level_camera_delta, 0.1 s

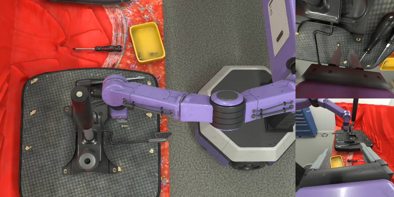R 24 1278 991, -8 26 -96, -98 -20 2, 94. L -12 1484 520, 10 100 -1, -2 2 100, 27. Camera 1609, 5 93 36, 100 -5 0

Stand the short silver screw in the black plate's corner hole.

R500500500500500500500 L493511477498498496500
